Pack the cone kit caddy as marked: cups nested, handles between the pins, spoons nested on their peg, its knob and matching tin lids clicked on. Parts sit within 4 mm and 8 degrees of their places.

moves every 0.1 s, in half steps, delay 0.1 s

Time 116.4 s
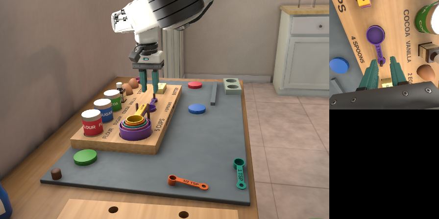C525 R481588487501600503403500523029e499511409

R468482602508508497500e473500585
R465486602508508497500e477500589
R465490602508510500500e483500589
R466494604508510500500e489502592
R466500604508508500500e493502596
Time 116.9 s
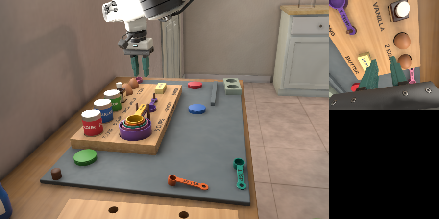C525 R471584517504599510405500532029e494511433

R466506601508508497500e500504600
R468524594508508497500e509510600
R472544587507508498500
R473562577507506501500
R477566567507506501500
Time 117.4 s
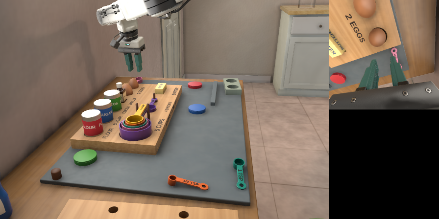C525 R463592541508598516408501539029e497515461

R482558547
R488540530503502500500
R493522513
hold
hold
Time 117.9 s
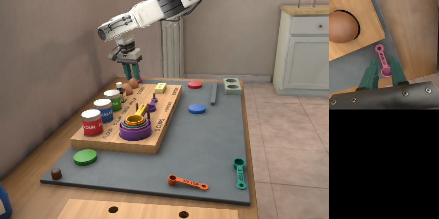C525 R461601548509598518409500541029e504517476

hold
R503502500499496499500
R503506500499492499500
R504512501499490496500
R506516500497488494500
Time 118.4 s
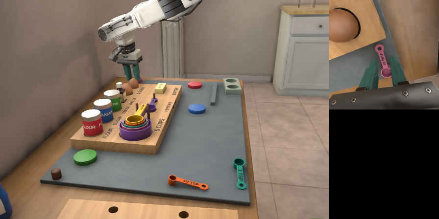C525 R461603548509598518407502536029e505518477

R506520503
R504520504500496500500
R501514501500498500500
R500504500
hold
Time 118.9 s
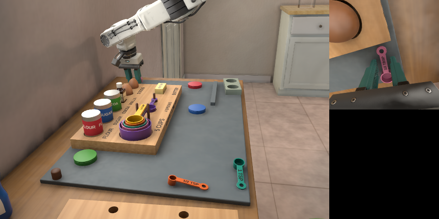C525 R462607549510598517405504532029e508519482

R500498500500500500481
hold
hold
hold
hold
hold
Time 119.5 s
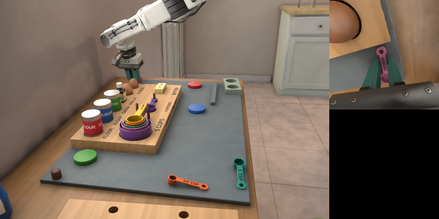C525 R462607549510598517405504532013e508519482

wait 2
R500496500500500500497
R503476497500496500500
R503454491500488500500
R503440483499476501500
R507434476497468500500e462478421
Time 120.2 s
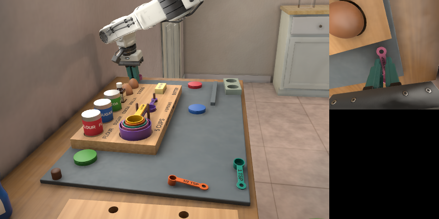C525 R462599547508598518403504523012e502517471

R509436470497464500500e465472424
R509444470497462500500e473474435
R509458470497460500500e481482445
R508470472499460499500e486488454
R508482472499462499500
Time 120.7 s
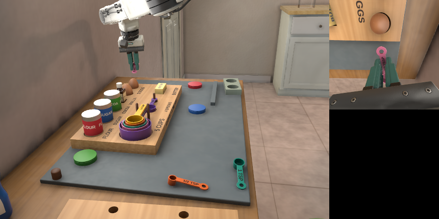C525 R464586540501599517400503492012e495512454

R508488472497462500500
R509492470497460500500
R509494470499460499500
R509494470497462497500
R508494472497462497500
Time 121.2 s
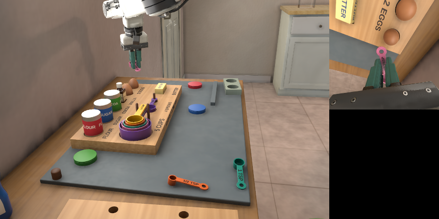C525 R467583532496599515411503454012e494512445

R508494472497462500500e497492475
R509496470497462500500
R508496469497460497500
R509496470497460497500
R509496470499462499500
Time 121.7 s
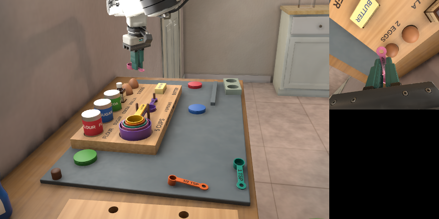C525 R468582524493599511431503428012e494511438

R509496470499462499500
R509498470499460499500e501500479
R511498472497462497500
R509498470497462497500
R509498470499462499500
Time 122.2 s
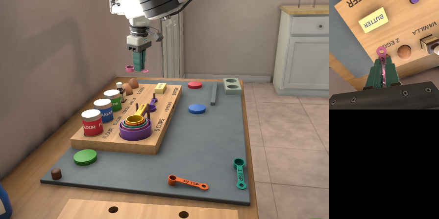C525 R471582516491599506460502408012e494512432

R509498470499462499500
R511498469500462497500
R509500470500460497500e505506477
R509500470500460497500e505504477
R511500472499462496500
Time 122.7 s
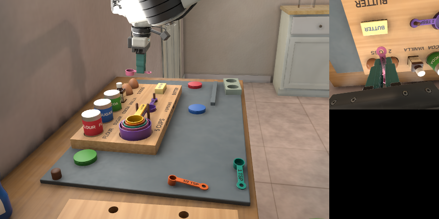C525 R473582508492600502499502400012e496514426

R512502470499462496500
R511502472499462499500
R509502470500462500500
R509504470500462497500
R511506472500460497500e512512476
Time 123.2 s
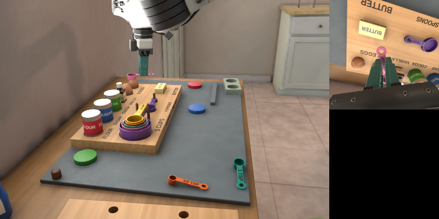C525 R476582500494600499534501406012e499519420

R511506472500460497500e512512476
R512506470500462497500e515516476
R511506472500462497500e517518474
R509508470501462499500e518518476
R511508472501462499500e519520474
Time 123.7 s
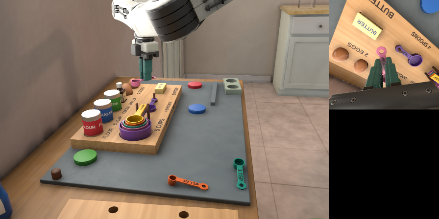C525 R479584492497600498565501424012e503523413

R511508472501462499500e521520476
R511508472501462499500e521518476
R511510472501462499500
R511510472500462497500
R511510472501462499500
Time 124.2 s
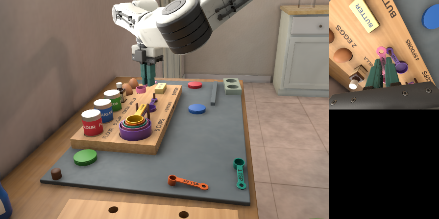C525 R482587484499600498588500452012e509528407

R509512473501462499500
R509512476501464499500
R508508480501472499500e520512483
R505504486501480499500
R503502491
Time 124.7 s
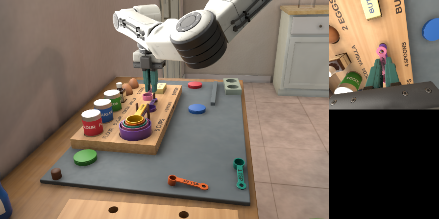C525 R484589478500600500598500479012e515533402

hold
R500500500
hold
hold
R500510500501500501500
R500520500
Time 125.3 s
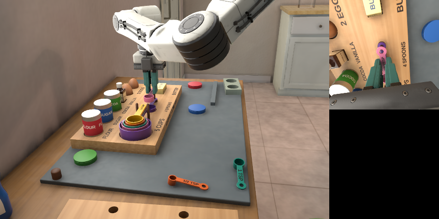C525 R484591478500600500598500480012e516534402

R500520500
R500514500
R500514500
R500518500
R500520500
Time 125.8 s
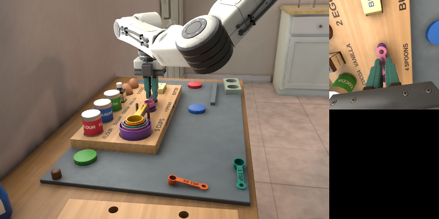C525 R484596478500600500598500480012e518536402

R500518500500500500508
R500510500
hold
hold
hold
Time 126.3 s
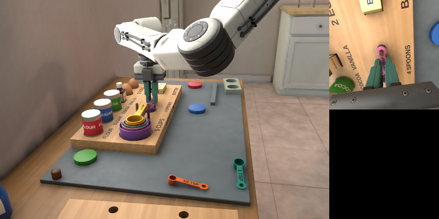C525 R484598478500600500598500480020e518537402

hold
hold
hold
R504484493500500500509
R512470481e504488476
R527470451503498500500e526490447
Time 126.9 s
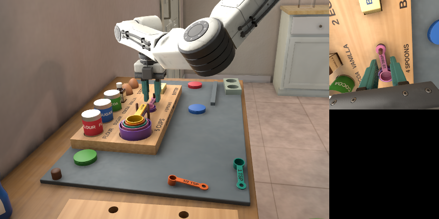C525 R485594475500600501598500480029e519536400

R544480426504498499500e554496424
R551490410504498499500e573498412
R552494409504498499500e582494415
R554498407506498497500e591490418
R556498407506498497500e595484422
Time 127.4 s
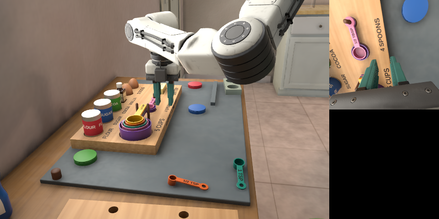C525 R497592454501600505598500482029e538534379

R554500407504498499500e598480428
R554502407504500499500e602474435
R554504407506500497500e607470442
R554504407506498497500e608466449
R552506409504498499500e608464457
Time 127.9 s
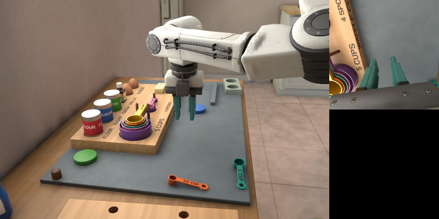C525 R511593429502599510599500483029e566527361

R552508409504498499500e607462467
R552512409504498499500e607460476
R554514407504498499500e602460484
R555516409504498499500e596460490
R552518409506498500500
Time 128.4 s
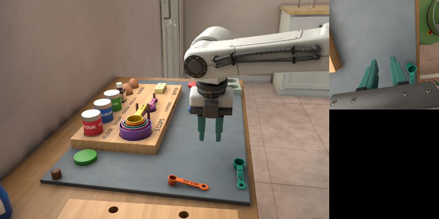C525 R526596404502599514599500485029e593517356

R549520411506500500500
R548522419504500499500
R537518436503498497500
R525512457
R512506479
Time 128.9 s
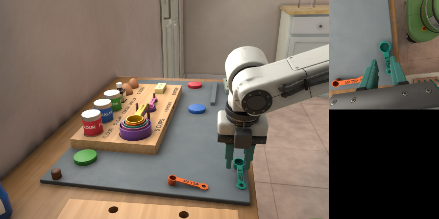C525 R536601385503598518599500486029e609512357

R504502493500500500500
hold
hold
R500510503501500504500
R499522504502500507500
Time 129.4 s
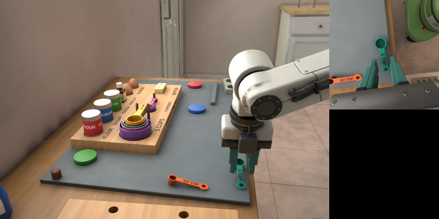C525 R537603385501598519599502486029e610512358

R500526506
R500522506
R500512503
hold
R500500500
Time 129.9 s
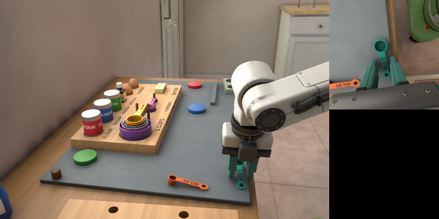C525 R537607386500598519599503486029e611515359

R500500500500500500481
hold
hold
hold
hold
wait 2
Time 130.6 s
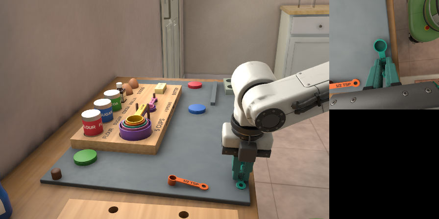C525 R537607386500598519599503486013e611515359

hold
R499492504500502500497
R496482510500508500500
R490476519500518500500
R484478529499530501500
R481482537497536500500
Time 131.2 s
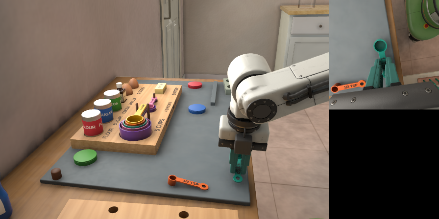C525 R534602390502598518595503470012e607513357

R479486539497538500500
R478486540497540500500
R478486540499540501500e437488484
R478488540499540501500e438490487
R479490539499540501500
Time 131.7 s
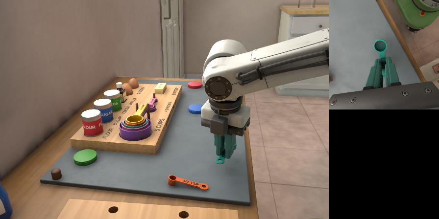C525 R528599401508599514578503437012e591511353

R478488540499540501500
R478488540499540501500
R478490537499540501500
R477490539499538501500
R477490539499538501500
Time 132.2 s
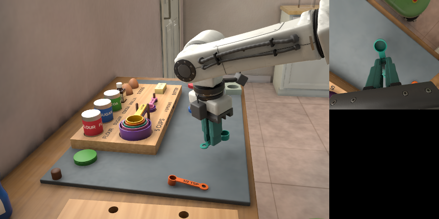C525 R522596411511599509550502414012e575510352

R478490540499540501500
R478490540497540503500
R477490539497540503500
R477490539500540503500e432488512
R477492539500538503500e434490517
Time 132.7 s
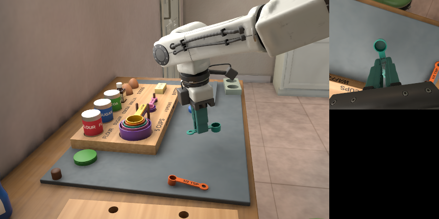C525 R516594422511599504515502401012e557509355

R478492540500538503500
R478492540500540503500
R477492539500540503500
R477492539500540503500
R477492539500540503500
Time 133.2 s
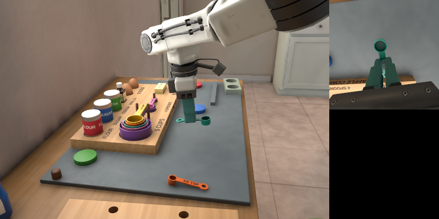C525 R510592432509600500478502402012e541508361

R477492539500538503500
R477494539500538503500
R475494540501540501500
R477494541501540501500
R477494541500540503500
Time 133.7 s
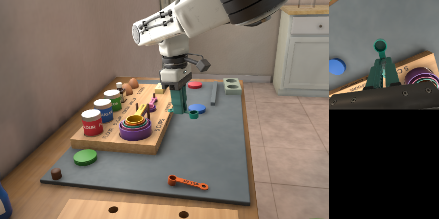C525 R504590443507600497445502417012e527506369

R477494539500540503500e451488536
R477496539501538501500e454486536
R475496540503538503500
R477496541503540503500
R477496541501540501500
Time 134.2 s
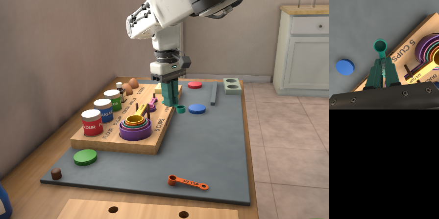C525 R498589454504600497418501442012e515503379

R475496540501540501500
R475498540503540503500
R478500540503538503500
R478500540501538501500
R477498541501540501500e470490540
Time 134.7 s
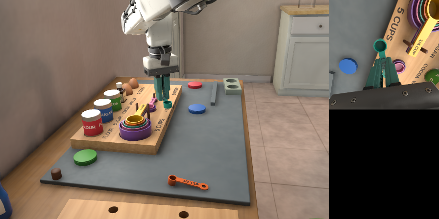C525 R491589465501600497403501475012e507502389

R477498541503540503500e472492540
R477500541504540501500e475492537
R477502539503538500500e478496537
R478502540503538500500
R481502534501532501500
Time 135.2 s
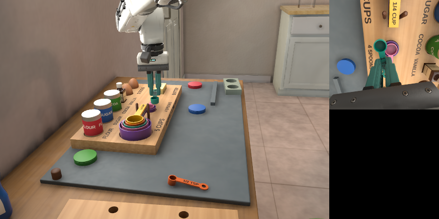C525 R485589475500600499401500511012e500501399

R486502526501524501500
R492500514501514501500
R497500506
R500500500500502500500
hold
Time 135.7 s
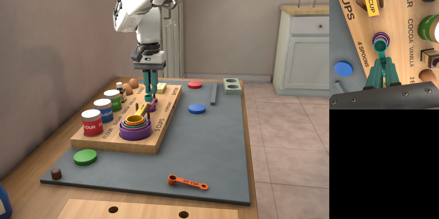C525 R484590478500600500402500520012e499501403

hold
R501510501501498499500
R501522501
R500524500
R500518500
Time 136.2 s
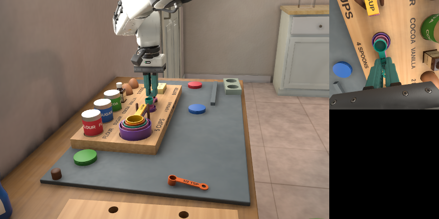C525 R484594478501600500402500520012e499504403

R500520500
R500522500500500500508
R500514500
hold
hold
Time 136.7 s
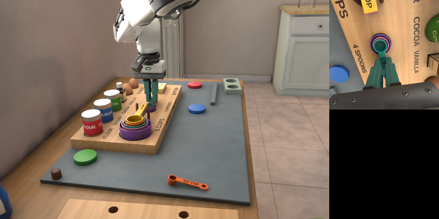C525 R484597478501600500402500520015e500506404

hold
hold
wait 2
R504482490500496500509
R508462477503490500500e507474470
R513450452503478500500
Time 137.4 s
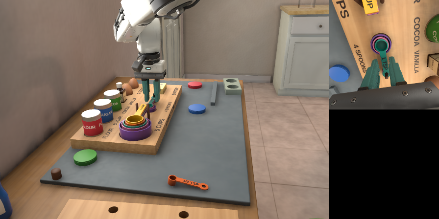C525 R485594476501600501401500516029e501504400

R519450429503468500500
R523450416504462499500
R524454415506462500500
R524466415504462501500e564472417
R524482415503462500500
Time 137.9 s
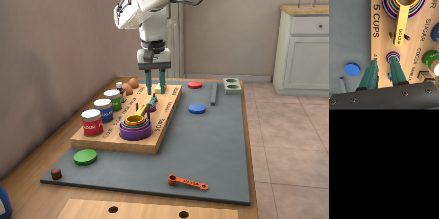C525 R489582457499600505401500487029e514496377

R523498413503462500500
R523508413504460501500
R524514415504460501500
R524518415504462501500e588502446
R524520415504462501500e587498453
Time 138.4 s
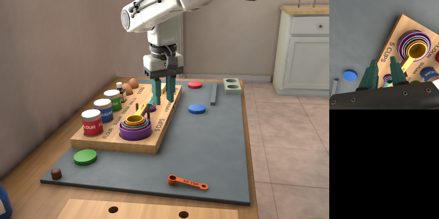C525 R496584432495600508414500450029e537496360

R523520413503462503500e591500457
R523522413503462503500
R523524413503462503500
R523528413503462503500
R523528413503462503500
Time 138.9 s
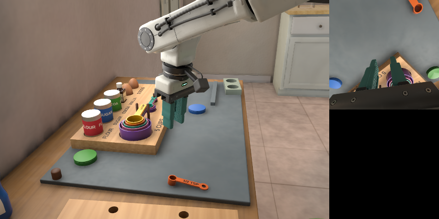C525 R501589411490599509434500425029e561497351

R524530412501460504500
R521532412501460504500
R521534415501462504500e566508497
R521534420500466503500e558510500
R517526436500472503500e544512504
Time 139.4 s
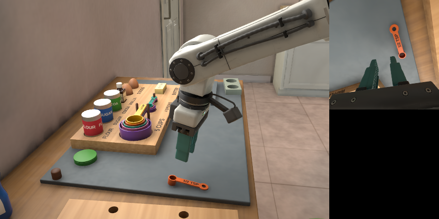C525 R507598388484599506464500407029e581501349

R512520456500480503500e530512504
R505510477e514506503
R501502493500498500500
hold
hold
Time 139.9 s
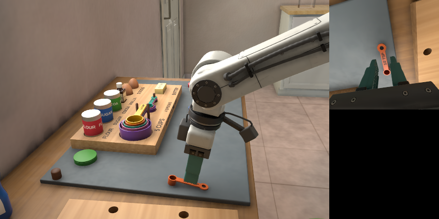C525 R509601380482598505476500403029e585502350

hold
R500508503494500500500
R497516503490498502500
R496524504490498502500
R496526501
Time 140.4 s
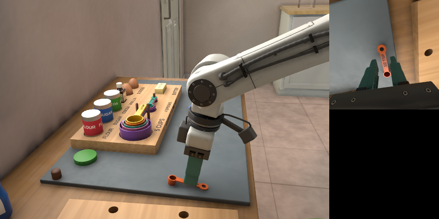C525 R508605381482598499477495403029e584504350

R497516500
R499504499499500501500
hold
R500500500500500500481
R500500500
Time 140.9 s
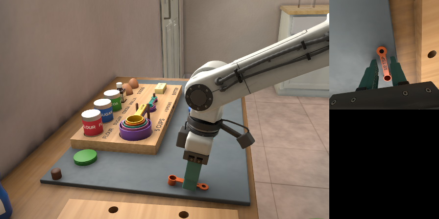C525 R508607380481598498477494403029e583506351

hold
hold
hold
hold
R500492506500496500500
